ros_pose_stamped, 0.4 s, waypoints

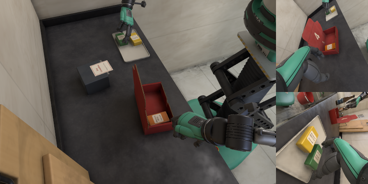R 582 -368 46, 52 12 -85, -22 98 0, 96, tips 15 -11 123, 24 104 125, 7 104 125, -10 40 66, -21 39 59. L 438 311 157, 0 0 -100, -53 85 0, 55, tips 15 -12 125, 24 -82 125, 7 -82 125, -10 -40 66, -21 -39 59. Base. Camera 632 571 743, -9 -61 -79, -99 15 0
right_pose: {position: {x: 0.5816, y: -0.3682, z: 0.0460}, orientation: {x: -0.107, y: 0.955, z: 0.031, w: 0.276}}
right_gripper: {position: 0.0960}
right_thumb: {thumb_x: 0.0146, thumb_y: -0.0106, thumb_z: 0.1234}
right_index: {index_x: 0.0239, index_y: 0.1041, index_z: 0.1247}
right_middle: {middle_x: 0.0066, middle_y: 0.1039, middle_z: 0.1253}
right_ring: {ring_x: -0.0097, ring_y: 0.0398, ring_z: 0.0661}
right_little: {little_x: -0.0214, little_y: 0.0388, little_z: 0.0594}
left_pose: {position: {x: 0.4377, y: 0.3109, z: 0.1567}, orientation: {x: -0.277, y: 0.961, z: -0.002, w: 0.002}}
left_gripper: {position: 0.0548}
left_thumb: {thumb_x: 0.0147, thumb_y: -0.0120, thumb_z: 0.1246}
left_index: {index_x: 0.0240, index_y: -0.0818, index_z: 0.1252}
left_middle: {middle_x: 0.0066, middle_y: -0.0819, middle_z: 0.1252}
left_ring: {ring_x: -0.0098, ring_y: -0.0404, ring_z: 0.0659}
left_little: {little_x: -0.0211, little_y: -0.0392, little_z: 0.0592}
base: {forward: 0.0000, left: 0.0000, turn_left: 0.000}

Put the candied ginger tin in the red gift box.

right_pose: {position: {x: 0.5817, y: -0.3682, z: 0.0279}, orientation: {x: -0.106, y: 0.955, z: 0.029, w: 0.276}}
right_thumb: {thumb_x: 0.0146, thumb_y: -0.0103, thumb_z: 0.1239}
right_index: {index_x: 0.0241, index_y: 0.1042, index_z: 0.1247}
right_middle: {middle_x: 0.0065, middle_y: 0.1040, middle_z: 0.1253}
right_ring: {ring_x: -0.0098, ring_y: 0.0399, ring_z: 0.0662}
right_little: {little_x: -0.0213, little_y: 0.0393, little_z: 0.0592}
left_pose: {position: {x: 0.4374, y: 0.3111, z: 0.1568}, orientation: {x: -0.274, y: 0.962, z: -0.002, w: 0.000}}
left_thumb: {thumb_x: 0.0148, thumb_y: -0.0126, thumb_z: 0.1246}
left_index: {index_x: 0.0240, index_y: -0.0820, index_z: 0.1252}
left_middle: {middle_x: 0.0065, middle_y: -0.0811, middle_z: 0.1254}
left_ring: {ring_x: -0.0099, ring_y: -0.0403, ring_z: 0.0651}
left_little: {little_x: -0.0217, little_y: -0.0395, little_z: 0.0591}
base: {forward: -0.0003, left: 0.0005, turn_left: 0.000}
